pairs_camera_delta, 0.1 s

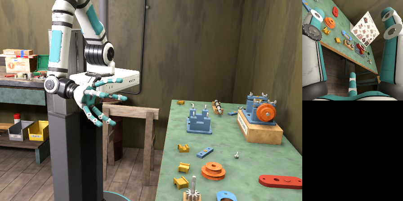R -141 14 1020, 90 29 -31, -39 24 -89, 158, tips 0 -90 147, 85 -28 147, 53 73 147, -53 73 147, -85 -28 147. Base. Camera 528, 4 -96 -28

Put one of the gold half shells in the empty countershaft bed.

position x=+0 y=+0 z=+0 rotation rx=+0.0 ry=+0.0 rz=+0.0 | base forward=+33 left=-50 turn_left=+6.0
